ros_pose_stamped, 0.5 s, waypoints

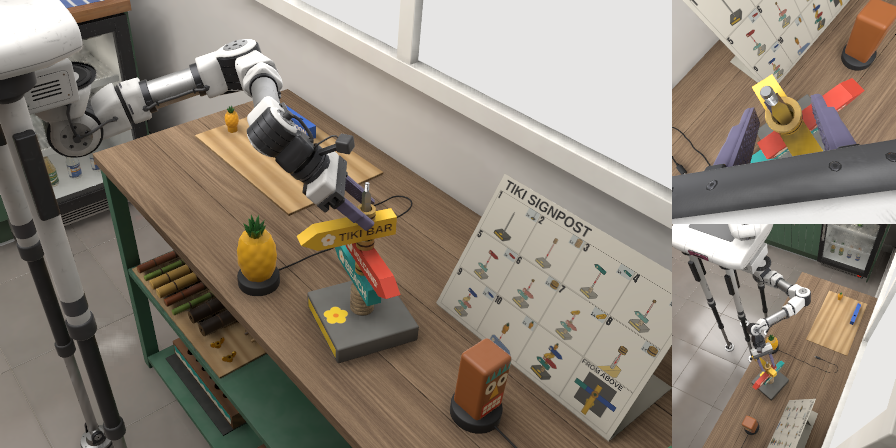R 558 -546 279, 55 -46 -70, -65 -76 0, 55. Base. Camera -100 -1319 1035, 48 63 -61, 80 -60 1
pose: {position: {x: 0.5583, y: -0.5462, z: 0.2791}, orientation: {x: 0.864, y: -0.317, z: 0.367, w: 0.133}}
gripper: {position: 0.0551}
base: {forward: 0.0000, left: 0.0000, turn_left: 0.000}

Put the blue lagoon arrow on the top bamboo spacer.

pose: {position: {x: 0.5324, y: -0.5206, z: 0.3071}, orientation: {x: 0.864, y: -0.317, z: 0.367, w: 0.133}}
base: {forward: 0.0000, left: -0.0001, turn_left: 0.000}
